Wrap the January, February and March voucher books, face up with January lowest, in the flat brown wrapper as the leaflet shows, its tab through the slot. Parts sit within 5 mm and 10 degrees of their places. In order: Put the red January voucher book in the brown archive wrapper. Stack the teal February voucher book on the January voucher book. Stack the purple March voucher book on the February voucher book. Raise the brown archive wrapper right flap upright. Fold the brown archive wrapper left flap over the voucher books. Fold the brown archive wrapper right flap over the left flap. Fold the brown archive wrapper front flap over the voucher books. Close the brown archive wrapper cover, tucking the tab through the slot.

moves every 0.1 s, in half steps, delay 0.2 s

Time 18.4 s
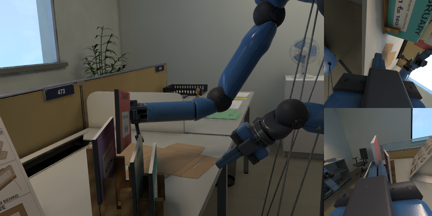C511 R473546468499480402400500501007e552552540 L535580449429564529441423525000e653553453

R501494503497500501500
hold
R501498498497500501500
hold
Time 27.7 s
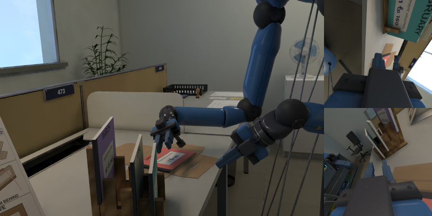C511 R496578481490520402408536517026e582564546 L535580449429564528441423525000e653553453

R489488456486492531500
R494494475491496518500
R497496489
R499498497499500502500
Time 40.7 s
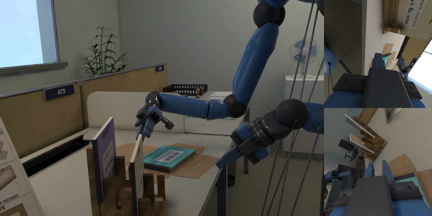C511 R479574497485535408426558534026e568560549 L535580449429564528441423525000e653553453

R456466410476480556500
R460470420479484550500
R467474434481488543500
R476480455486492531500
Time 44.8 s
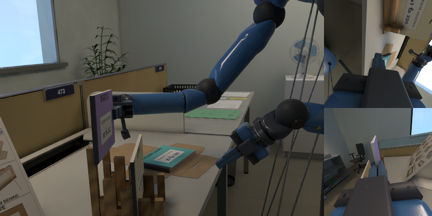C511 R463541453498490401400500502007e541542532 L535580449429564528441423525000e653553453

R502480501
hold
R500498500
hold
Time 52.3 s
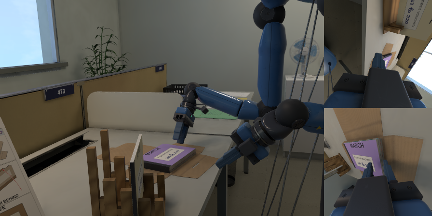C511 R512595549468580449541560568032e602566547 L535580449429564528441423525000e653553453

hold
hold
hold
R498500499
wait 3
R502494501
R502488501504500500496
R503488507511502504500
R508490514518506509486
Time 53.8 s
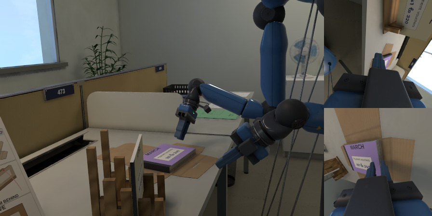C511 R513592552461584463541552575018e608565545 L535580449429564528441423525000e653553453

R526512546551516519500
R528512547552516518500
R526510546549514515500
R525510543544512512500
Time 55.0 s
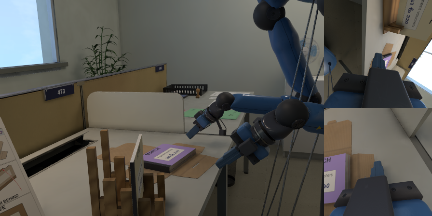C511 R525597572440570537552500585000e640557547 L535580449429564528441423525000e653553453

R501526498
R499524497
R497516493
R495506490
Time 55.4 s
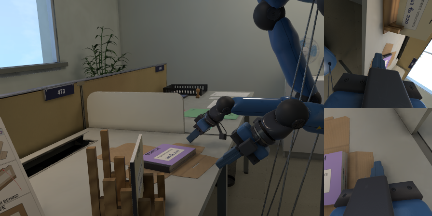C511 R525602571440571537552500585000e640557547 L535580449429564528441423525000e653553453

R495498490
R493492489
R492480490
R493470491
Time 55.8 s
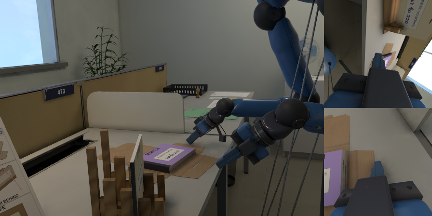C511 R524602570440570538553500585000e639557549 L535580449429564528441423525000e653553453

R494460487
R490454482
R483452474
R479454469
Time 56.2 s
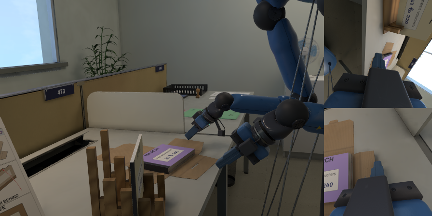C511 R523595567440571537552500585000e638558550 L535580449429564528441423525000e653553453

R482464473
R486478477
hold
R498498496
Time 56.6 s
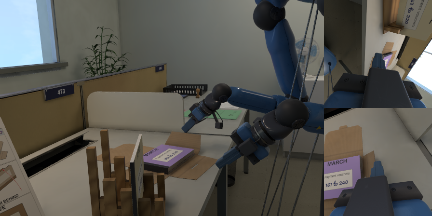C511 R519587562440571537552500585000e632560554 L535580449429564528441423525000e653553453

hold
hold
R501510505
R507522511
R512532519500498500500
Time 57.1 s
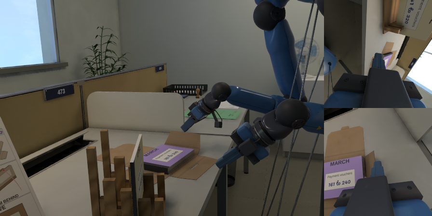C511 R518586561440570537552500585000e630560554 L535580449429564528441423525000e653553453

R513536524
R513532522
R508522514500500500523
R496512502
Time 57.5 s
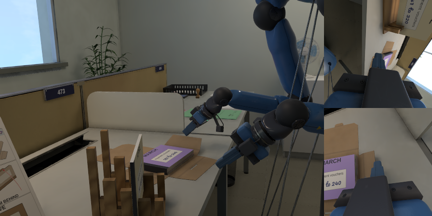C511 R521592565439571537552500586000e635559552 L535580449429564528441423525000e653553453

R483502490500500500540
R475500483500500500540
R476500481500500500540
R482498487500500500540
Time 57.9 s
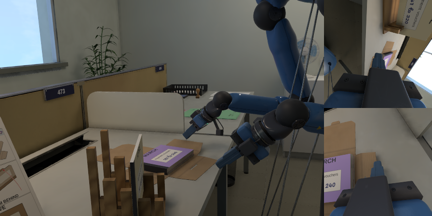C511 R520595566439570537552500586000e635559552 L535580449429564528441423525000e653553453

R491500492500500500531
hold
hold
R500498500
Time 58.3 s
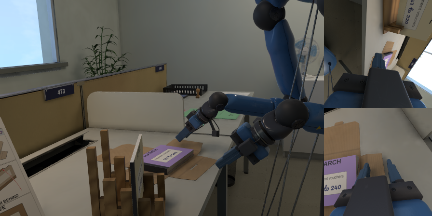C511 R516595562439570537552500586058e630561553 L535580449429564528441423525000e653553453

R498500499
R496508500
R493516500
R491522499
R490524497
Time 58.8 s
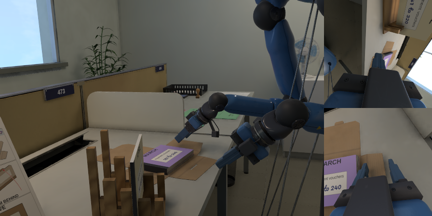C511 R516595562439570537552500586060e630561553 L535580449429564528441423525000e653553453

R490512489
R492498486
R494484487
R491474488
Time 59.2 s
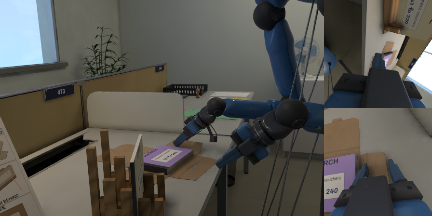C511 R513600561439570537552500586060e628561553 L535580449429564528441423525000e653553453

R488466481
R486462477
R483464471
R481470470
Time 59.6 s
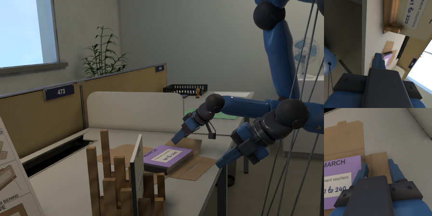C511 R512595558439570537552500586060e625562554 L535580449429564528441423525000e653553453

R486480477498500499500
R491488488
R496494495
R499498497
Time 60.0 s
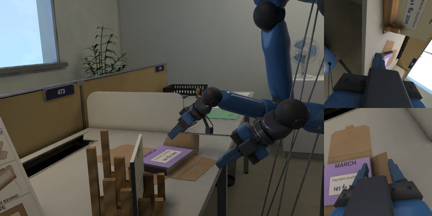C511 R508589553439570537552500586060e618564554 L535580449429564528441423525000e653553453

hold
hold
R498498496500500500480
R495496492500500500470
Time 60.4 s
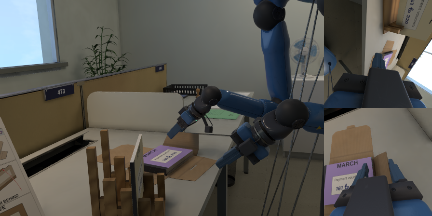C511 R508588552440571537552500585060e617564554 L535580449429564528441423525000e653553453

R495496492
R496498495
hold
hold
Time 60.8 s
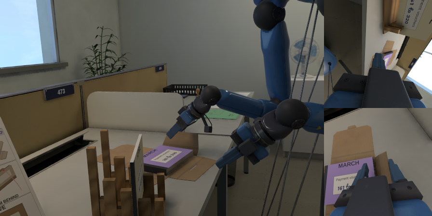C511 R507587550440571537552500585055e616564553 L535580449429564528441423525000e653553453

hold
R500502500500498500484
hold
hold
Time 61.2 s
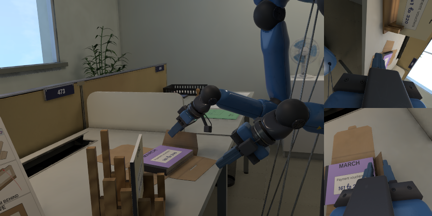C511 R507587550440571537552500585030e616564553 L535580449429564528441423525000e653553453

hold
hold
R500508500
R502514501
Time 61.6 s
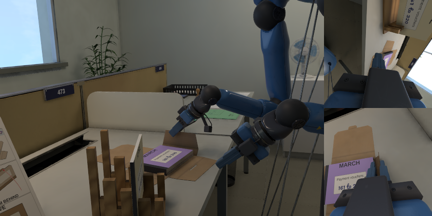C511 R507587550439571537551500586014e616564553 L535580449429564528441423525000e653553453

R504516505
R505518508
R503512507
R502504504
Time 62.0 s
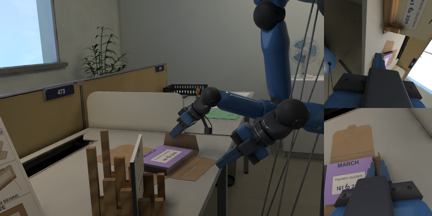C511 R507588550439571537551500586014e617564554 L535580449429564528441423525000e653553453

hold
R500502500
R500502500500500500486
hold
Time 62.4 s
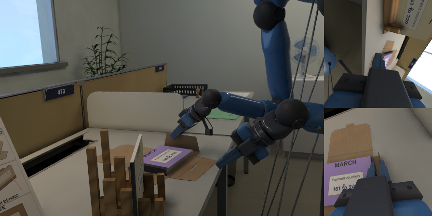C511 R508590552439571536551500586014e618564554 L535580449429564528441423525000e653553453

hold
hold
hold
hold
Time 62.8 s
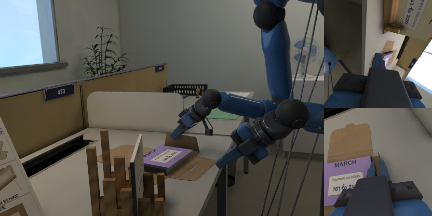C511 R508591552439571536551500586014e618564554 L535580449429564528441423525000e653553453

hold
hold
R508500498 L493504503
R518500497500496500500 L485510510
R534500497500492500500 L475516515
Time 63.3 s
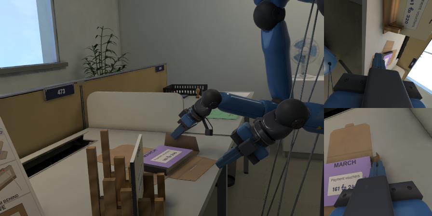C511 R508591552440571537551499586003e618564554 L535580449429564528441423525000e653553453

R550500498500488500500 L466524522
R562500498500486500500 L459528529
R565500497500484500500 L454532533
R555500498500486500500 L451534531
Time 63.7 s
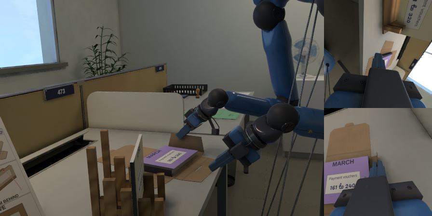C511 R515591551438571534547500588003e626562557 L529584452429564528440423525000e650555447

R540500499500490500500 L451532531
R524500498 L455530529
R512500500503496499500 L462526524
R504500500 L474518517
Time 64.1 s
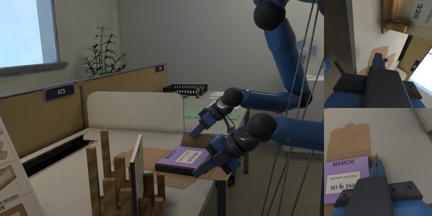C511 R527590551435571527539501592003e640555563 L519592459429564528441423525000e640560439

L484510511
L494504506
hold
hold
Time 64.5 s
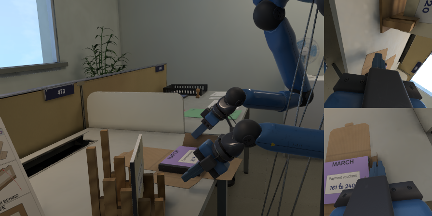C511 R528591551435571527538500592003e641555564 L512596463429564528441423525000e633562438

hold
L500500500
hold
hold
L501500498
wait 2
L500498500
R501500498 L498500499
R499500497 L492508498500502500500
R499500495 L484516495503504499500
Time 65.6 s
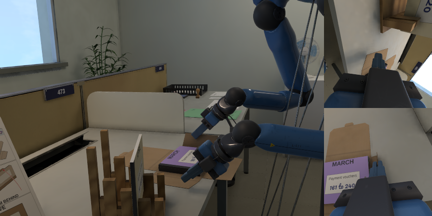C511 R528591551435571527538500592003e641555564 L512596463429564528441423525000e633562438

R498500492 L481524493503506499500
R497500493 L481528493500506500500
R498498496501498503500 L489524498
R498498499 L498516503
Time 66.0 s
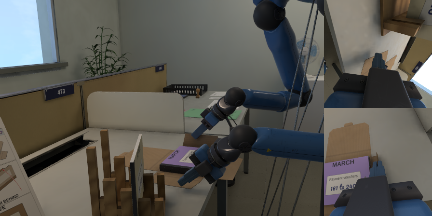C511 R528591550436572527538500592001e640555565 L509600462430564531441423525000e630563439

L503508507
L505502510
L506498513
L505492510
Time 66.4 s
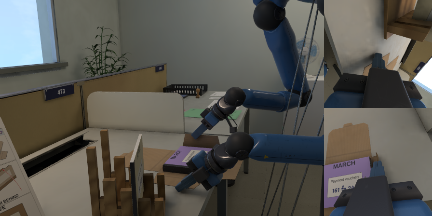C511 R528591550435572527538500593000e640555564 L508603463430564532442423526000e628563439

L503480507
L503472507
L505466510
L504466512
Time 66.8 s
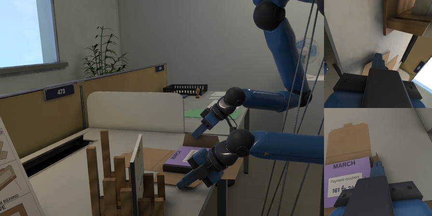C511 R528591550436572527538500592000e640555565 L508602464430564532441423526000e629563439

L499486502
L495510490
L493528484
L493534484
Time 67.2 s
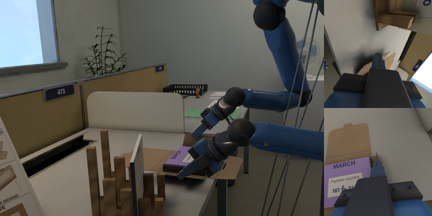C511 R528591550435572527538500593000e640555564 L509596465430564532441423527000e629563438

L496526491
L499514497
L500506500
hold
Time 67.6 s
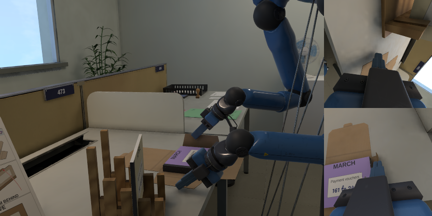C511 R528591550435572527538500593000e640555565 L508602463430564532441423526000e628563440

hold
hold
L503500499500498500500
L508502498
L514504497500496500500
